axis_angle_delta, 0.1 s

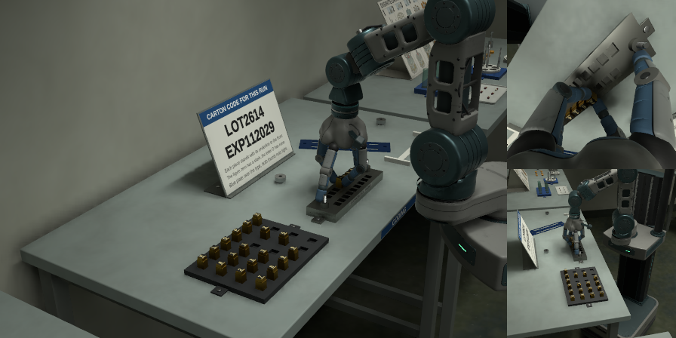R 373 -150 942, 2 -4 -100, 77 -63 4, 9, tips 0 -13 156, 98 0 156, 0 15 157, -98 0 156. Base. Camera 706 1186 1604, -9 -90 -42, -99 11 -3

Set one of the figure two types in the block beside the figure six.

position: -0.1 0.0 -0.1; rotation: -0.18 -0.98 0.01 1.2; gripper: 0.0; thumb: 0.0 2.5 -1.6; middle: 0.0 -4.1 -3.3; ring: 0.0 0.0 0.0
base: 0.0 0.0 0.0
